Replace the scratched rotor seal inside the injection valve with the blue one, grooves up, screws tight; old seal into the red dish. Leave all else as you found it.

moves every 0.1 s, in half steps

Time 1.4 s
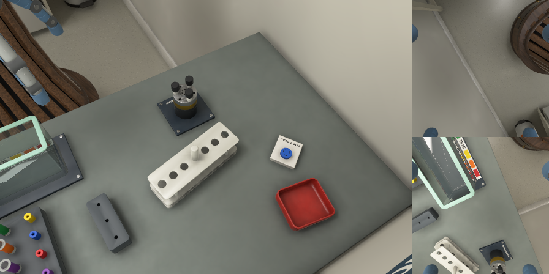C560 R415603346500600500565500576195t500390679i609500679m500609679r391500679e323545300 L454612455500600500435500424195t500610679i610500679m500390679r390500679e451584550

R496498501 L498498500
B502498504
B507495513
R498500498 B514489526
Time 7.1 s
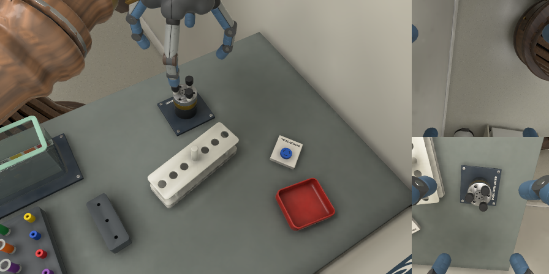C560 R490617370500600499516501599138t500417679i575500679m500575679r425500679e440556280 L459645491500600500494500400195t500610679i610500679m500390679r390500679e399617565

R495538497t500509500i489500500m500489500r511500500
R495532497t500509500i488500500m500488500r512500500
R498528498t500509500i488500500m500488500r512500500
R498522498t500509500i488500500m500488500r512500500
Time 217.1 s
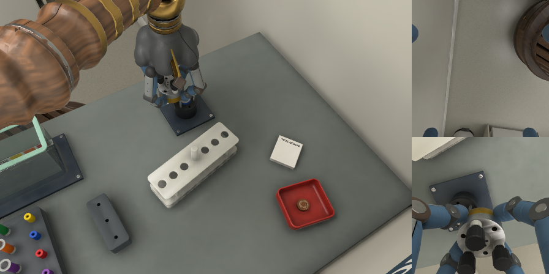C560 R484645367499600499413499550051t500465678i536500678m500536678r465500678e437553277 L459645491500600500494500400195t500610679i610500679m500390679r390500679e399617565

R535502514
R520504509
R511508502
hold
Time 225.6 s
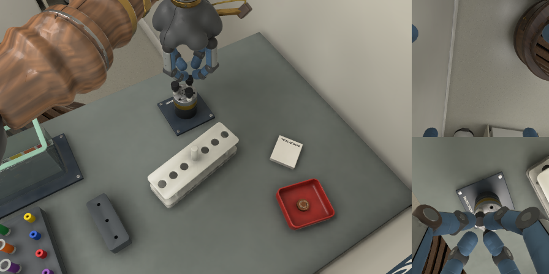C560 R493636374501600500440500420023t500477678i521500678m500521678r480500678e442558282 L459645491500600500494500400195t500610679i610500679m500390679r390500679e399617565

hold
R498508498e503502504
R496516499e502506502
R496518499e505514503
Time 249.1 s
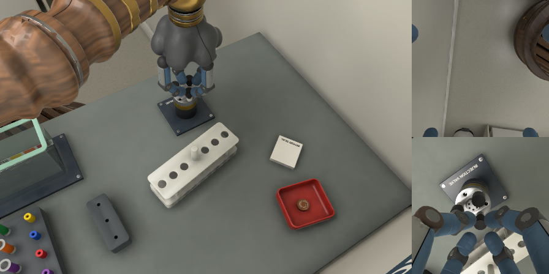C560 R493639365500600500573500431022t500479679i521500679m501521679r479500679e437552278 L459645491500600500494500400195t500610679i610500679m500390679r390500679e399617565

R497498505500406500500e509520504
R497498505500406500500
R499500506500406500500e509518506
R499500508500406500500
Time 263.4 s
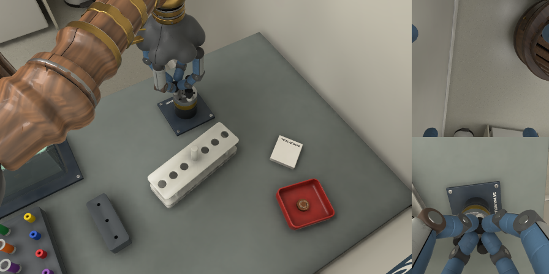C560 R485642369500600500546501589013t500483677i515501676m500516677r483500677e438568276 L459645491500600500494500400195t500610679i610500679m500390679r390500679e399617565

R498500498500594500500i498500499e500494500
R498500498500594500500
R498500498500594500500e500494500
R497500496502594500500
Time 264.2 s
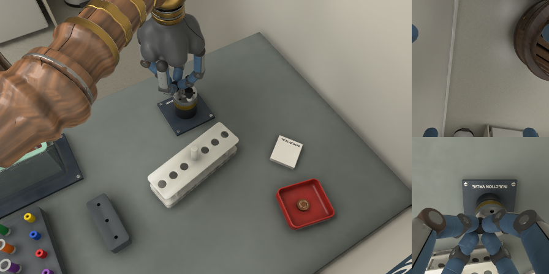C560 R485642369500600500594500466012t500484677i515501676m500516677r484500677e438565276 L459645491500600500494500400195t500610679i610500679m500390679r390500679e399617565

R498500498502592500500e500498500
R496500499500592500500
R496500499500594500500e503492506
R498500498500594500500t500502499
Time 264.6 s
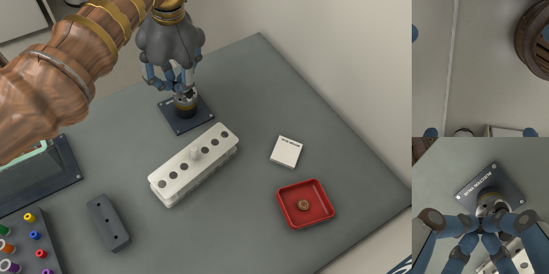C560 R485642369500600500549500413012t500484677i515501676m500516677r484500677e438564276 L459645491500600500494500400195t500610679i610500679m500390679r390500679e399617565

R498500498500594500500e500494500
R498500498500594500500
R498500498500576500500e503494504
R498500498500538500500
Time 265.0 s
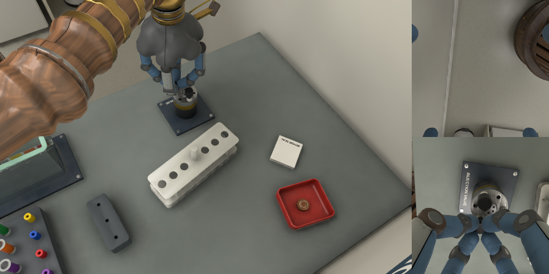C560 R485642369500600500484500401012t500484677i515501676m500516677r484499676e438562276 L459645491500600500494500400195t500610679i610500679m500390679r390500679e399617565

hold
hold
R498492500
R498486500502492498500t500501500i499500500m500499500r501500500
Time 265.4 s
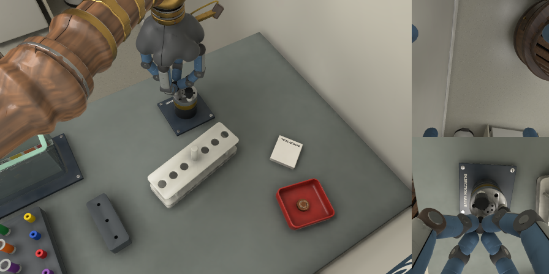C560 R485641369500600500480500402010t500484677i515501676m499515677r485499676e438561276 L459645491500600500494500400195t500610679i610500679m500390679r390500679e399617565

R498486498502460500500t500499500i501500500m500501500r499500500
R497488496500424500500t500496502i504500502m501506502r496501502e503504504
R498492498500408500500t500495502i505500502m501506502r495501502e502506502
R498496498500408500500i505499502m501505501r495501502e502510502
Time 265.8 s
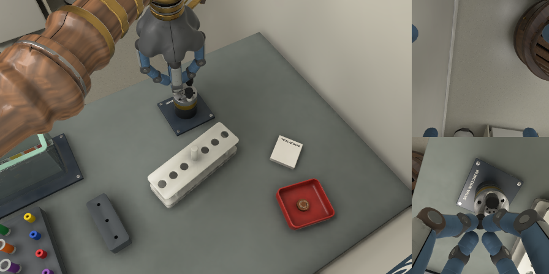C560 R485639369500600500528500404016t500482678i517501677m500518678r483500677e438562276 L459645491500600500494500400195t500610679i610500679m500390679r390500679e399617565

R500498498500408500500t500497501m500503501
R501498496500408500500i503500501e502512500
R503500495500410500500
R503500495500410500500r499500501e502512500
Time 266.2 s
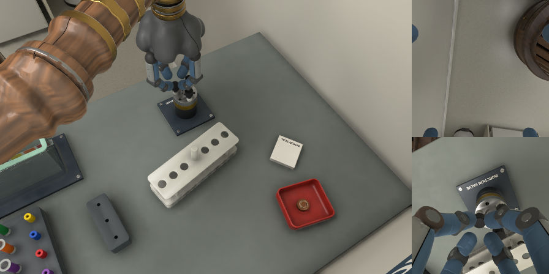C560 R485639369500600500583500444022t500479679i521500678m500521679r480500678e438564275 L459645491500600500494500400195t500610679i610500679m500390679r390500679e399617565

R503500495500408500500m500501500
R503498495500408500500e502506502
R505498495500410500500
R505498495500410498500
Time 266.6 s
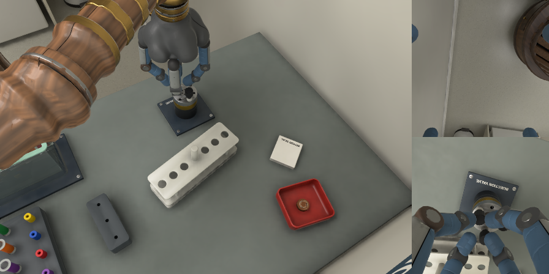C560 R487639368499600500599501511023t500479679i521500679m500521679r479500679e438566275 L459645491500600500494500400195t500610679i610500679m500390679r390500679e399617565

R505500495500410500500e505510505
R505500495500408500500
R505498495500408500500e502506502
R505498493500410500500
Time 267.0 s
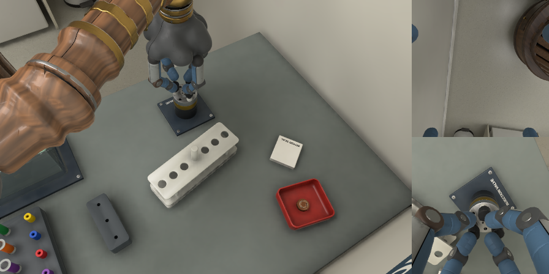C560 R488639367499600500569500572023t500479679i521500679m500521679r479500679e438568275 L459645491500600500494500400195t500610679i610500679m500390679r390500679e399617565

R507498493500410500500e502506502
R507500495500408498500e503502504
R505500495500408498500e503502504
R505498495500410500500
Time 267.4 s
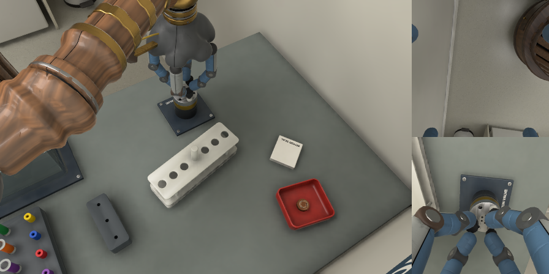C560 R490639366500600500506500600023t500479679i521500679m500521679r479500679e438569276 L459645491500600499494499400195t500610679i610500679m500390679r390500679e399617565

R505496495500410500500
R505500495500408500500e502504502
R503500493500408498500
R503498495500410498500
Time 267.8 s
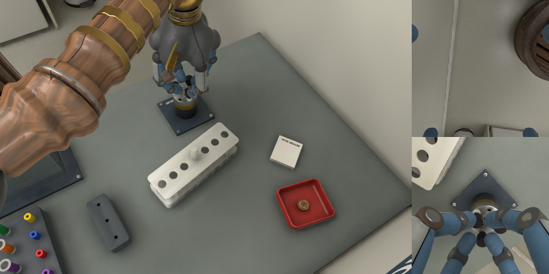C560 R492639365500600500441500581023t500479679i521500679m500521679r479500679e438570276 L459645491500600500494500400195t500610679i610500679m500390679r390500679e399617565

R501498496500410500500e503504504
R501498496500408500500
R501498496500408498500e503502504
R502498498500406500500
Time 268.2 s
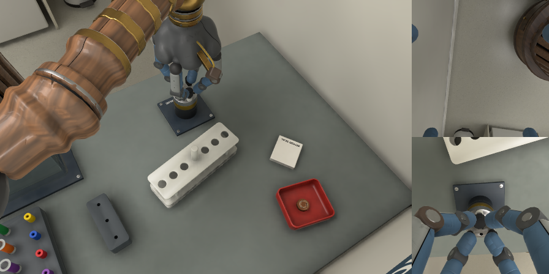C560 R493639364500600499403500524023t500479679i521500679m500521679r479500679e438571276 L459645491500600500494500400195t500610679i610500679m500390679r390500679e399617565

R498500498500406500500e502508502
R498500498502406500500
R498498498502404500500e500506500
R498502498500404500500
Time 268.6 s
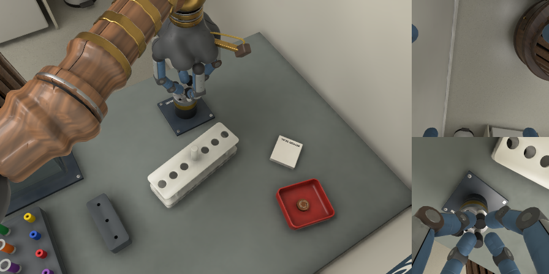C560 R493639364500600500412500453023t500479679i521500679m500521679r479500679e438572275 L459645491500600500494500400195t500610679i610500679m500390679r390500679e398617565

R498502498500408498500e500502500
R498510498500438498500
R498516498500476500500
R498514498
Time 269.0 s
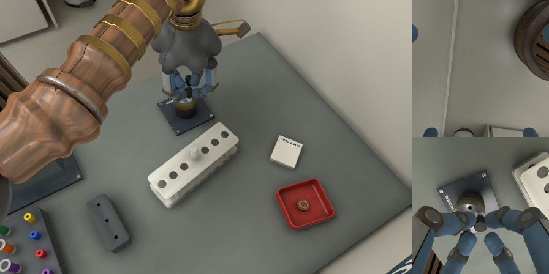C560 R493641364500600500442500418023t500479679i521500679m500521679r480500679e438573275 L459645491500600500494500400195t500610679i610500679m500390679r390500679e399617565

hold
Rr497500501
Rr496500501
Rt500502500i499500500m500499500r498500501
Rt500505499i495500500m500495500r502500501
Rt500505500
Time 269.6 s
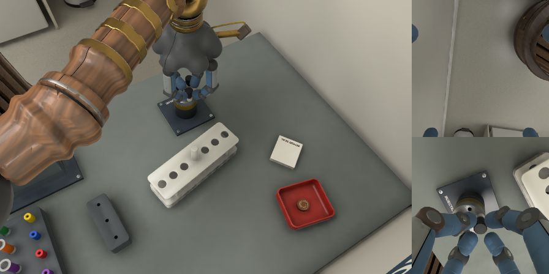C560 R493642364500600500442500418020t500481679i520500679m500520679r482500678e438574275 L459645491500600500494500400195t500610679i610500679m500390679r390500679e399617565

Ri495500500m500495500r502500501
R498500498t500503498i495500497m500495497r503500498
Rt500508495i489500493m500489493r510500494
R498500498500504500500t500509494i487500491m500487491r512500492
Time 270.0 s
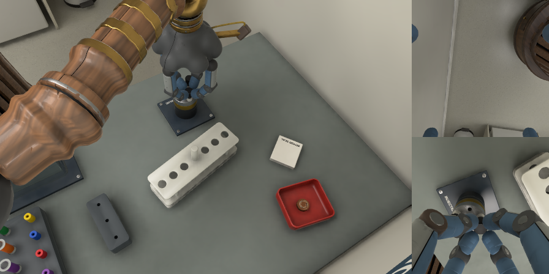C560 R493642364500600500442500418014t500483678i517500678m500517678r484500678e438574275 L459645491500600500494500400195t500610679i610500679m500390679r390500679e399617565

R498500498500532500500t500507496i490500494m500491495r509500495
R498498498500570500500e502502500
R498498498500590500500t500508496i489500494m500490494r510500494
R498498498500594500500t500509495i487500493m500488493r512499493e503498504
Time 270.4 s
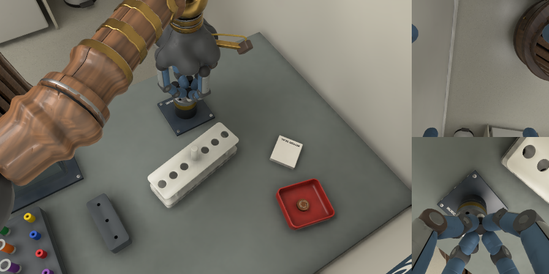C560 R493642364500600500413500451013t500484678i517500678m500516678r484500677e438575275 L459645491500600499494499400195t500610679i610500679m500390679r390500679e399617565

R498498498500594500500t500510494i486500492m500486492r514499492
R498498498500594498500e503498506
R498498498500594500500
R498498498500594500500i486499492e503498504
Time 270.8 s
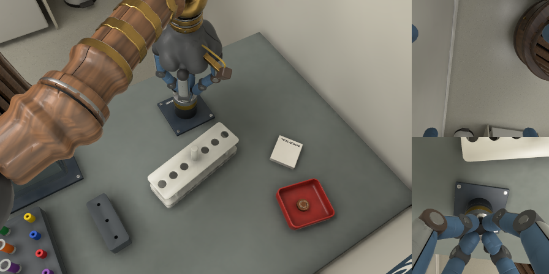C560 R493642364500600500402500521012t500484678i517500678m500516677r485500677e438574275 L459645491500600500494500400195t500610679i610500679m500390679r390500679e399617565

R498498498500594500500
R498498498500594500500e503498504
R498498498500594500500
R498498498500592500500e503498504
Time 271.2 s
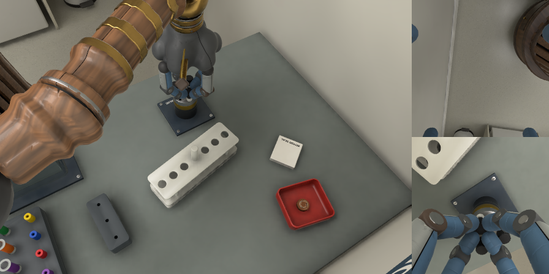C560 R493642364500600500440500580012t500484678i516500677m500516677r485500677e438574275 L459645491500600500494500400195t500610679i610500679m500390679r390500679e399617565

R498498498500592500500
R496498499500594500500
R496498499500594500500e503500504
R498498498500594500500
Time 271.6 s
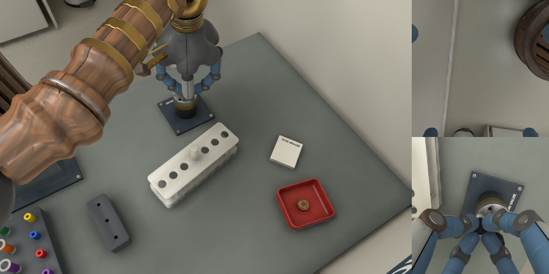C560 R493642364500600500507500600012t500484678i516500677m500516677r485500677e438573276 L459645491500600500494500400195t500610679i610500679m500390679r390500679e399617565

R498498498500594500500e503496504
R496498499500594500500
R496498499500594500500e503500504
R498498498502594500500
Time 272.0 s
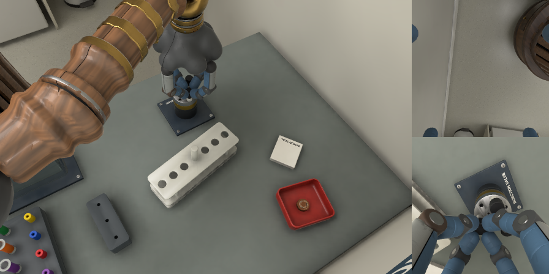C560 R493642364500600499571501570012t500484678i516500677m500516677r484500677e438573276 L459645491500600500494500400195t500610679i610500679m500390679r390500679e399617565

R498498498502594500500e500500500
R496498499500592500500m500488493
R498498498500592500500e503496504
R498498498502594500500t500507496i491499495m499491495r510499494
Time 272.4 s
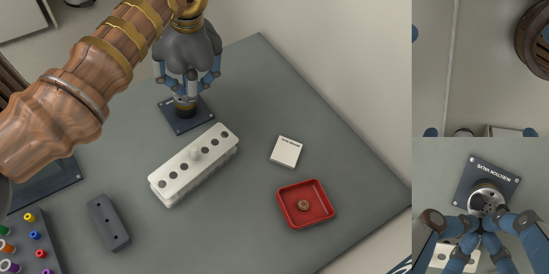C560 R493642364500600500600500507012t500484677i516500677m500516677r485500677e438572275 L459645491500600500494500400195t500610679i610500679m500390679r390500679e399617565

R498498498502594500500t500503498i497499498m500498498r504499497
R498498498500594500500e503498504
R498500498500594500500
R498500500500594500500i496500498m499497499r504499498e502500502
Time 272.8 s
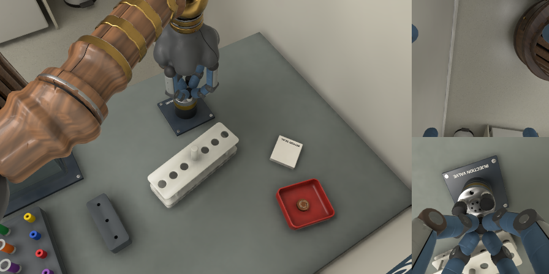C560 R493642364500600500580500439013t500484677i517500677m500517677r485500676e438572275 L459645491500600500494500400195t500610679i610500679m500390679r390500679e399618565

R498500500500594500500
R498500498500594500500e500496500
R498500498502594500500
R498500498500594500500
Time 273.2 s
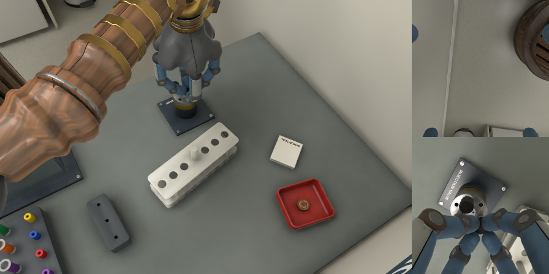C560 R493642364500600500520500402012t500485677i516500677m500517677r485500676e438572275 L459645491500600499494499400195t500610679i610500679m500390679r390500679e399618565

R498502498500578500500e503496504
R498502498500542498500t500502499i497501499m500496498
hold
R498500498500500500500
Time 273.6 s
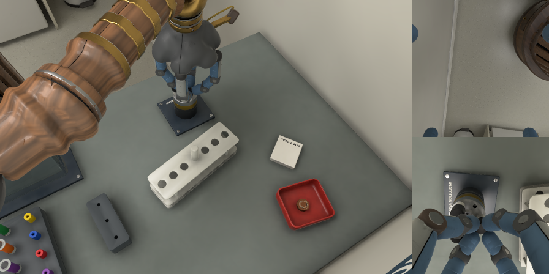C560 R493642364501600500483500401012t500485677i516500677m500517677r485500676e438570275 L459645491500600500494500400195t500610679i610500679m500390679r390500679e399618565

hold
R498498498t500501500i498501499m500498499r502500499 L498500498
R498492498t500501500i499500500m500499500r501500500 L498500498
R498488498500484500500t500499500i501500500m500501500r499500500
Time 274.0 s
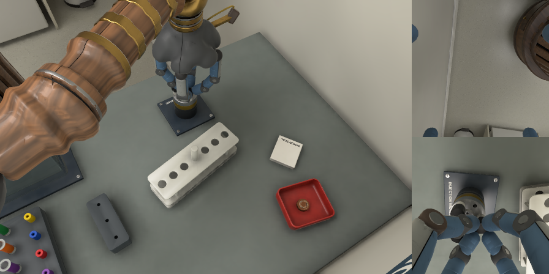C560 R493641365500600500483500401011t500485677i516500677m500516677r486500676e438570275 L459645491500600500494500400195t500610679i610500679m500390679r390500679e399618565

R498486498500448500500t500498500i502500500m500502500r498500500
R498488498500418500500t500496501i504500501m500504501r496500502e503500504
R498494498500408500500t500496501i504500501r495500502e503498504
R498496498500406500500t500496501m500503501r495500502
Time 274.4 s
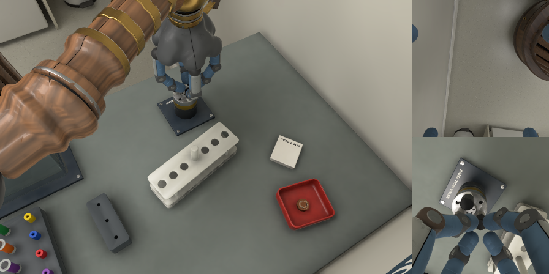C560 R493639364500600500535500406017t500482677i519500678m500519678r483500677e438570275 L459645491500600500494500400195t500610679i610500679m500390679r390500679e399618565

R498498500500406500500t500497501i502500501r496500502
R498500502500408500500e505508505
R499498504500408500500
R497498505500406500500i501500500e505506505
